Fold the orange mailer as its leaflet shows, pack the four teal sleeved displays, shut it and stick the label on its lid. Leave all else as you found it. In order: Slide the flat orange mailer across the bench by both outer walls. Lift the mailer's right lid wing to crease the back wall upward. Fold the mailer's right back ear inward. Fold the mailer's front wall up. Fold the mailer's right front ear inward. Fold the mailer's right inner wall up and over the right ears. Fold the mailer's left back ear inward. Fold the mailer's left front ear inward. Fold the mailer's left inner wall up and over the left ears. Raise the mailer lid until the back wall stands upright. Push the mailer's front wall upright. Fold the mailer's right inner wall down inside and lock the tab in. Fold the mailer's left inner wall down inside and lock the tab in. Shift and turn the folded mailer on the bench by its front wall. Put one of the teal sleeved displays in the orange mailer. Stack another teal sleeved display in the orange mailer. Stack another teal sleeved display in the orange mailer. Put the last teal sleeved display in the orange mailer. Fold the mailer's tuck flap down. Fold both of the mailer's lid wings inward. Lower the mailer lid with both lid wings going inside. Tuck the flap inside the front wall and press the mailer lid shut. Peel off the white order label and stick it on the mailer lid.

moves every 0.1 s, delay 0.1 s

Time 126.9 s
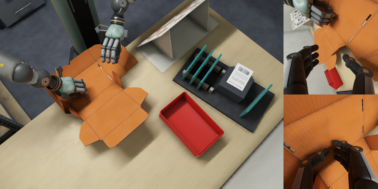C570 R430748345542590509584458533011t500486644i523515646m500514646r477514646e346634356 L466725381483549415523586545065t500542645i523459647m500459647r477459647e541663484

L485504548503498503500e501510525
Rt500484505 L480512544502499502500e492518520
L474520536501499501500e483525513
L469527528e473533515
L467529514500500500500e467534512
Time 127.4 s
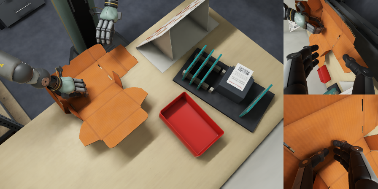C570 R430748345542590509584458533011t500486644i523515646m500514646r477514646e346634356 L456731404483553417518585550065t500542645i523459647m500459647r477459647e535674495

Rt500484505 L471525496e470527498
Rt500484505 L481515482e480514486
L492503478
L501492479
Rt500483505 L506485483
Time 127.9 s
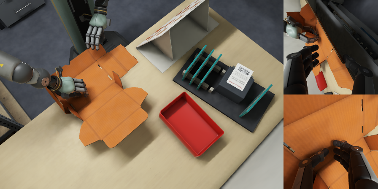C570 R430748345542590509584458533011t500486644i523515646m500514646r477514646e346634356 L446739399483553417519585550065t500542645i523459647m500459647r477459647e526681491

L506483484
L503484482
L498486480
L494489479e497496482
L490493480t500497500
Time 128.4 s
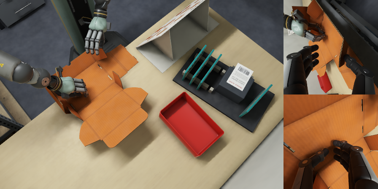C570 R430748345542590509584458533011t500486644i523515646m500514646r477514646e346634356 L446731388483553417519585550068t500545645i523459647m500459647r477459647e527678485

Rt500482505 L486497481t500497500
L483500484t500497499
L480503488t500497499
L481505492t500497499
L485505495e487503490
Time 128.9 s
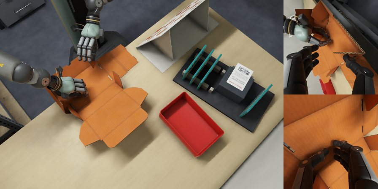C570 R430748345542590509584458533011t500486644i523515646m500514646r477514646e346634356 L438731380483553417519585550065t500542645i523459647m500459647r477459647e518681478

L491504498
hold
L499501501
Lt500501501
hold
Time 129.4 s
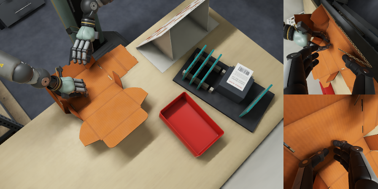C570 R430748345542590509584458533011t500486644i523515646m500514646r477514646e346634356 L434732379483553417519585550064t500541644i523459647m500459647r477459647e516681476

L502499502t500502501
Rt500481504 L509496505
L518493509
L527491515t500502500
Rt500482505 L532490521t500498500i500502500m500502500r500502500e529488521
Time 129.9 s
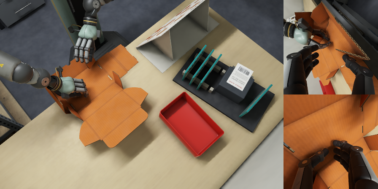C570 R430748345542590509584457533012t500485644i523515646m500514646r477514646e346634356 L440731382483553417519585550065t500542645i523459647m500459647r477459647e523679481

Rt500482505 L534493529499499500500t500496500e530487527
L532499536498496501500t500486498i500507499m500507499r500507499e522493534
L525509542495492504500t500499500i500502500m500502500r500502500e506507540
L518518545492488505500t500501500i500501500m500501500r500501500e490518542
L515523544491486505500
